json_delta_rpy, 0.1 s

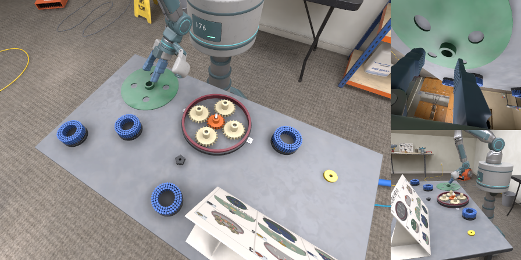R 450 -86 62, 57 -24 -79, 39 92 0, 62. Base. Camera 871 437 694, -41 -31 -86, -54 84 -5

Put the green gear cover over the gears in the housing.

{"arm": {"position": {"x": 2.8, "y": -1.5, "z": -2.7}}}
